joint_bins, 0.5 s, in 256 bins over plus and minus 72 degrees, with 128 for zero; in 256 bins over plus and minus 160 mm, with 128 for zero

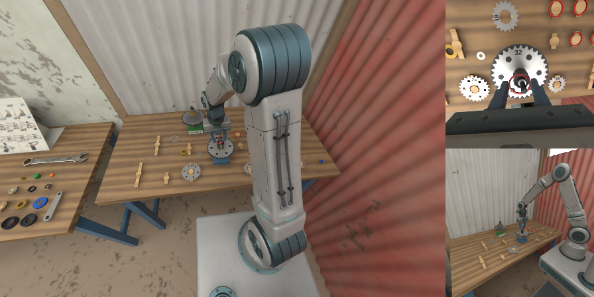R joints -16 22 -1 115 -7 44 19, 491 99 160, 1 -8 -100, 1 -100 8, 41. Torso joints 565. Base. Head -7 52. Camera -2 141 729, 61 -7 -79, -12 -99 0

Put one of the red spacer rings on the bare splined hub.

128 129 127 130 127 124 128 67 128 128 128 128 128 128
